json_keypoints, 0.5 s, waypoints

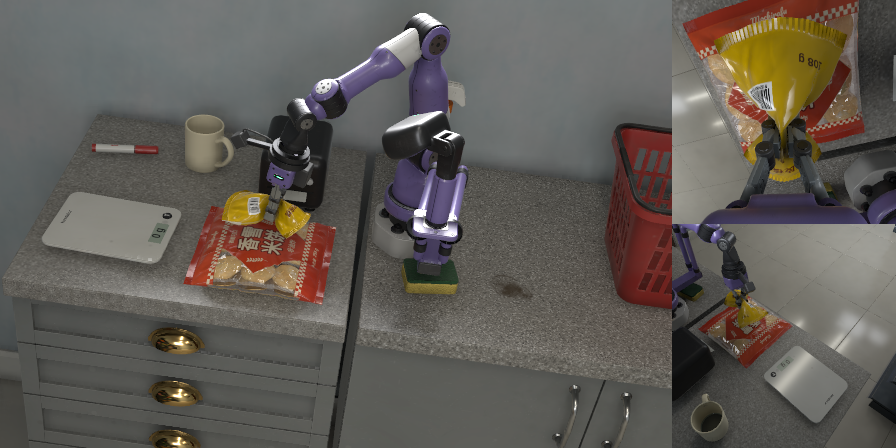R 256 149 124, 17 -4 -99, -23 -97 0, 4. Camera 131 1531 1121, 1 -81 -59, -99 -9 11
{"arm": {"points": [235.7, 154.1, 242.5, 258.4, 160.9, 124.2, 253.0, 137.7, 124.2]}}

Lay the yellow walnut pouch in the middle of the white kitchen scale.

{"arm": {"points": [251.8, 152.2, 244.2, 275.9, 158.8, 126.2, 270.7, 135.8, 126.2]}}
